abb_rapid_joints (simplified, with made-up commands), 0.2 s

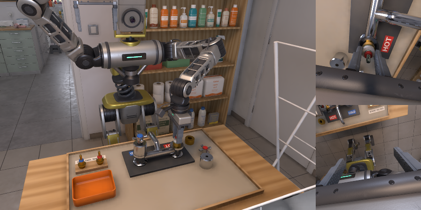R joints 159 37 -108 90 -34 115 -123, 291 -177 1328, 0 0 -100, 0 -100 0, 110. L joints 105 16 -117 82 -71 71 146, 491 63 938, 0 0 -100, -100 5 0, 28. Torso joints 414. Base. Camera 1138 -274 1437, -84 33 -44, 35 94 2
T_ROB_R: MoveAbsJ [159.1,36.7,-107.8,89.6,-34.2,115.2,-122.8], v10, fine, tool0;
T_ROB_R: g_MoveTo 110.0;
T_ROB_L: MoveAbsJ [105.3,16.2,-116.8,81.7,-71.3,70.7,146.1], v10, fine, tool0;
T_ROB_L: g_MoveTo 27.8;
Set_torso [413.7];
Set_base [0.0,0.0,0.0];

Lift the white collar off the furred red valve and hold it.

T_ROB_L: MoveAbsJ [105.2,16.1,-116.8,81.6,-71.2,70.8,146.2], v10, fine, tool0;
T_ROB_L: g_MoveTo 0.3;
Set_base [-0.2,0.0,0.0];
